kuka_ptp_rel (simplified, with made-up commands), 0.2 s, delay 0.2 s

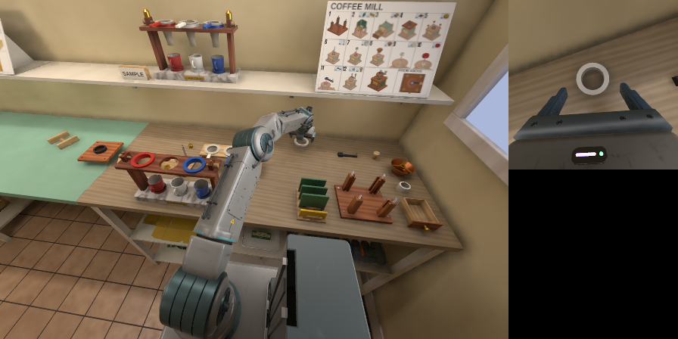R joints 98 67 -32 47 45 40 -25, -216 -774 929, -16 -54 -83, -96 28 1, 99. Torso joints 520. Base. Head -83 46. Camera -67 70 1533, 8 -69 -72, -99 -12 0

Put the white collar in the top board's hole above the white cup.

PTP_REL {A1 0.19, A2 0.54, A3 -0.08, A4 -0.89, A5 -0.09, A6 0.25, A7 0.38}
